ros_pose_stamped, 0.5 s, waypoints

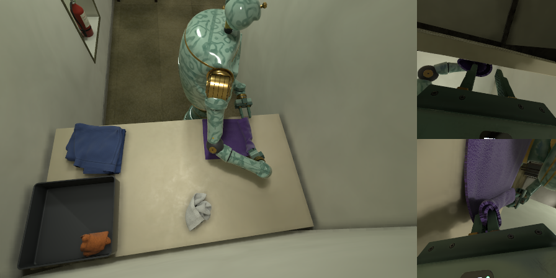R 319 -309 37, -22 79 -58, -58 37 72, 6. L 280 -75 25, 32 -94 -14, 95 32 1, 40. Base. Camera 20 -831 1186, 3 43 -90, 99 14 10
right_pose: {position: {x: 0.3189, y: -0.3088, z: 0.0369}, orientation: {x: -0.326, y: 0.826, z: 0.457, w: 0.046}}
right_gripper: {position: 0.0058}
left_pose: {position: {x: 0.2803, y: -0.0745, z: 0.0254}, orientation: {x: 0.442, y: 0.611, z: -0.380, w: 0.536}}
left_gripper: {position: 0.0399}
base: {forward: 0.0000, left: 0.0000, turn_left: 0.000}

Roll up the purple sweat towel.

right_pose: {position: {x: 0.3191, y: -0.3088, z: 0.0369}, orientation: {x: -0.326, y: 0.826, z: 0.457, w: 0.047}}
right_gripper: {position: 0.0034}
left_pose: {position: {x: 0.2865, y: -0.0951, z: 0.0254}, orientation: {x: 0.444, y: 0.614, z: -0.377, w: 0.533}}
